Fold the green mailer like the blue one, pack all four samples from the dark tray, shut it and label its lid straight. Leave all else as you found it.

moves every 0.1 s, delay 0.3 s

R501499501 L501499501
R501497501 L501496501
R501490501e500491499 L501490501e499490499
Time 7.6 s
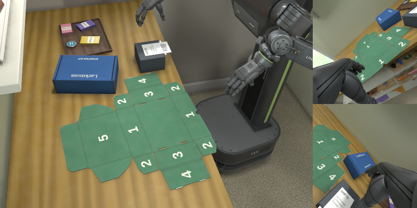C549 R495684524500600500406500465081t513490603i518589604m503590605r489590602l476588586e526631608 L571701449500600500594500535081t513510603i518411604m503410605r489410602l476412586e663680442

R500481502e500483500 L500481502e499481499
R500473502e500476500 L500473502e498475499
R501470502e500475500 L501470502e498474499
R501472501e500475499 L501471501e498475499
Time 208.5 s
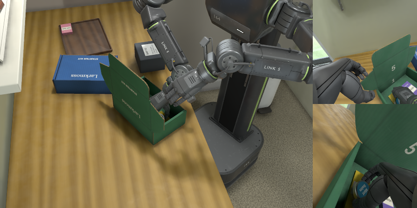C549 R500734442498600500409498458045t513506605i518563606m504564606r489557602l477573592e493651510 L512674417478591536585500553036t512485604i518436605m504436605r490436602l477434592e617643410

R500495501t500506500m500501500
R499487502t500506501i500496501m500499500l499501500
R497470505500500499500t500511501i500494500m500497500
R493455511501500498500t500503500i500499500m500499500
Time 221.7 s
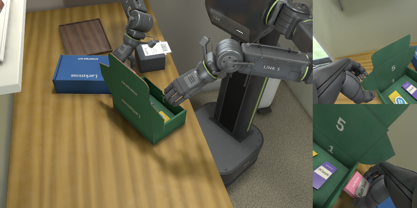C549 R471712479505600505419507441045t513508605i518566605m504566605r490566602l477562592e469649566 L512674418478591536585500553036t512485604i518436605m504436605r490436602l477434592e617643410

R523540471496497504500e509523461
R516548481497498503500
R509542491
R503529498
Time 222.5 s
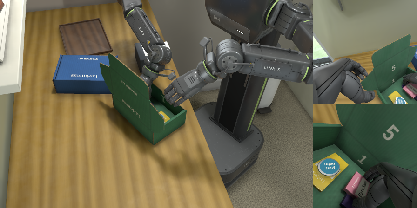C549 R485732459499600499423499436045t513508605i518565605m504566605r490566602l477562592e474661540 L512674417478591536585500553036t512485604i518436605m504436605r490436602l477434592e617643410

hold
Rr500498500
hold
R499500502
R498500502
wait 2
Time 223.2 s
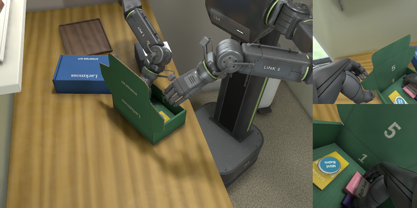C549 R485733459499600499423499436045t513508604i518565605m504566605r489566602l477562592e474662540 L512674417478591536585500553036t512485604i518436605m504436605r490436602l477434592e617643410

hold
Rt500511499i499494499m500497499r500499500
Rt500503500i500499500m500499500
Rt500499500i500501500m500501500r500501500l500501500
Rt500499500i500502500m500502500r500502500l500502500
Rt500498500i500502500m500502500r500503500l500503500
Rt500498500i500503500m500503500r500503500l500503500
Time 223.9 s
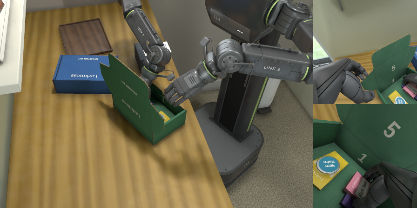C549 R484733460499600499423499436046t513507604i517566605m504566605r489566602l477562592e473662540 L512674417478591536585500553036t512485604i518436605m504436605r490436602l477434592e617643410

Rt500493500i500508500m500508500r500508500l500510500
Rt500493500i500508500m500508500r500508500l500513499
Rt500493500l500511499
Rt500497500m499503500
R500499501t499500500m499502500
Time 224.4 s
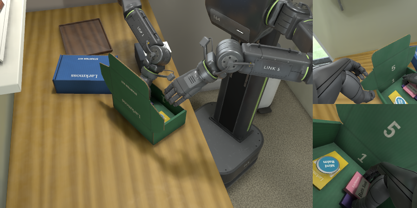C549 R484733460499600499423499436057t513503605i518572605m504572605r489572602l477569592e473662540 L512674417478591536585500553036t512485604i518436605m504436605r490436602l477434592e617643410

R500494501t500503500i500499500m499500500l500501500
R500484501t500509501i500496500m500498500
R501465501t501514501i500493500m500496500e498480503
R500452503499499500500t500499500i500499500m500499500r500497500l500494501e497471507 Le498498500
R498449506497498501500t500501499i500496500m500495500r500494500l500494501
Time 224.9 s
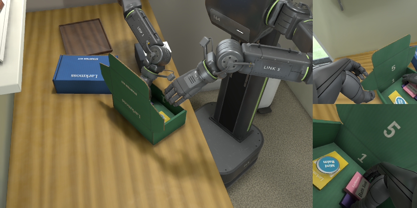C549 R484733460499600499423499436065t512499604i518576605m503576605r489576602l477578591e473662541 L512674417478591536585500553036t512485604i518436605m504436605r490436602l477434592e617643410

R493456513495496501500t499504499i500495500m500495500r500489500l500490500
R484466527493494501500t500509499i500495500r500494500l499499499
R474474540491492501500t500504500i500495500m500495500r500495500
R467481548491492501500t500504500i500496500m500495500r500497500l499499499e493496575
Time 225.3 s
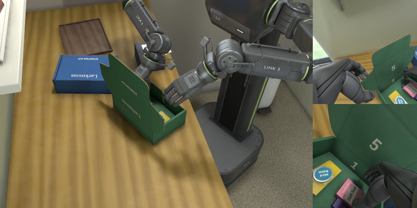C549 R484718460498600498424497435055t513505605i518572605m503573605r489574602l478572593e472653544 L512674417478591536585500553036t512485604i518436605m504436605r490436602l477434592e617643410

R463484550491493501500t499500500i500499500m501500500e500498577
R461485548491493501500t500507500i500497500m500499500e506501577
R460484542491492501500t500502500i500499500m500498500 Le498500500
R461481527491492502500t501504500i500497500m500498500
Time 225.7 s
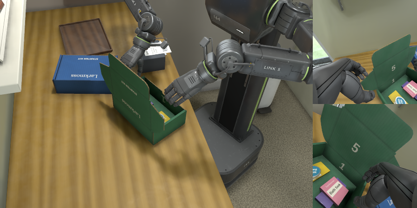C549 R476707472497599487430489429042t513511604i518565605m503567605r489566602l477569592e469650565 L512674417478591536585500553036t512485604i518436605m504436605r490436602l477434592e617643410

R462480510491492501500t500499500i500501500m500498500
R461476491492492501500i500501500e501492501
R459476478493493500500t500499500i500501500e496487483
R458477468494494500500e493486470
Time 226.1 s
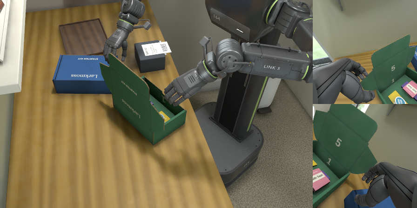C549 R462702487497597476438479425036t513515605i518563605m503565605r489565602l477566592e473651590 L512674418478591536585500553036t512485604i518436605m504436605r490436602l477434592e617643410

R464480467495495500500e493489466
R477486477497497501500
hold
hold
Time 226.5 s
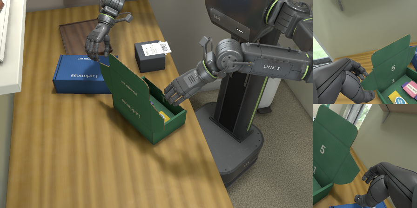C549 R446693481500594467445472421037t513515605i518564605m503564605r489565602l477566592e472648587 L512674418478591536585500553036t512485604i518436605m504436605r490436602l477434592e617643410

hold
hold
hold
hold
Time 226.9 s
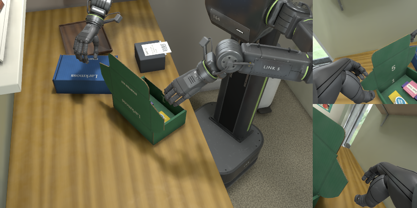C549 R440690475500593465448470420037t513515604i518564605m503564605r489565602l477566592e471646582 L512674418478591536585500553036t512485604i518436605m504436605r490436602l477434592e617643410

R502500499
R503500499
hold
hold
hold
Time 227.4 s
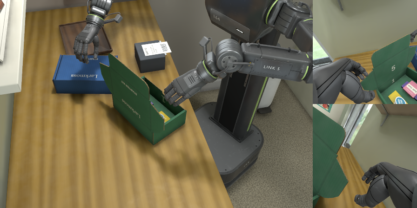C549 R440690475500593464447470420037t513515604i518564605m503564605r489565602l477566592e471646581 L512674418478591536585500553036t512485604i518436605m504436605r490436602l477434592e617643410

L483488493503496500500
L467478487506492500500t500499500i500502500m500501500r500502500l500502500
L460475486508489500500t501494500
L465480491508490500500t500499500
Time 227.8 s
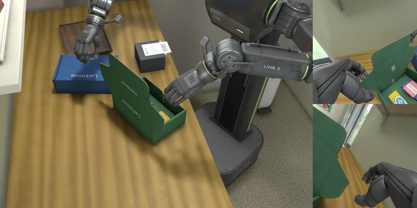C549 R441690475500593464447470420037t513515604i518564605m503564605r489565602l477566592e471646581 L511674417478591536584500553036t512485604i518436605m504436605r490436602l477434592e617643410

L473485502504493502500t501493499i500503500m500501500
L479489514500496503500t500499500m500502500r500503500l500503500
L481493523498498504500t500498500i500504500m500504500r500504500l500504500
L482496527497500503500t500502500i500501500m500502500
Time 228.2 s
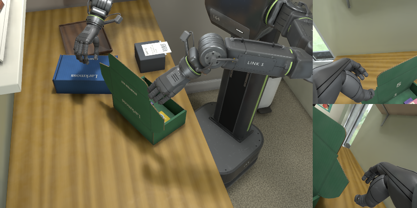C549 R440690475500594465447470420037t513515604i518564605m503564605r489565602l477566592e471646581 L498666413474587542578493562031t513482604i518438605m504437605r490437602l477436592e604639411

L483502525497500504500t500496500i500502500
L484508522496500505500t500500501m500501500e488498503
L486516519496500505500t500495500i500503500
L489519517496500505500t501489497i499507498m500504499r500505500l500506500
